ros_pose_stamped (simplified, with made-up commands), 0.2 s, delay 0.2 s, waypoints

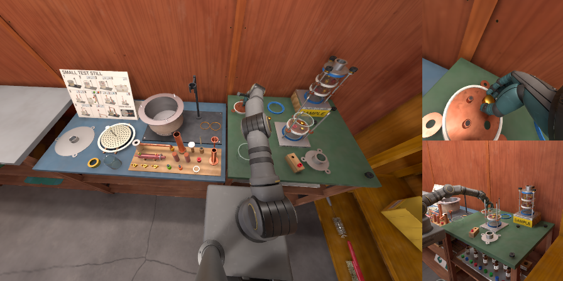R 727 -11 26, 6 20 -98, 96 -27 0, 22, tips 13 20 105, 18 54 106, 3 56 105. Base. Camera 10 163 667, 54 3 -84, 6 -100 0
pose: {position: {x: 0.7274, y: -0.0107, z: 0.0260}, orientation: {x: -0.793, y: -0.600, z: -0.082, w: 0.062}}
gripper: {position: 0.0215}
thumb: {thumb_x: 0.0134, thumb_y: 0.0205, thumb_z: 0.1048}
index: {index_x: 0.0182, index_y: 0.0535, index_z: 0.1056}
middle: {middle_x: 0.0030, middle_y: 0.0556, middle_z: 0.1054}
base: {forward: 0.0000, left: 0.0000, turn_left: 0.000}

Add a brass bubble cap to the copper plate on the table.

pose: {position: {x: 0.7274, y: -0.0107, z: 0.0440}, orientation: {x: -0.790, y: -0.604, z: -0.084, w: 0.064}}
gripper: {position: 0.0323}
thumb: {thumb_x: 0.0124, thumb_y: 0.0175, thumb_z: 0.1049}
index: {index_x: 0.0182, index_y: 0.0616, index_z: 0.1056}
middle: {middle_x: 0.0030, middle_y: 0.0616, middle_z: 0.1054}
base: {forward: 0.0000, left: 0.0009, turn_left: 0.000}
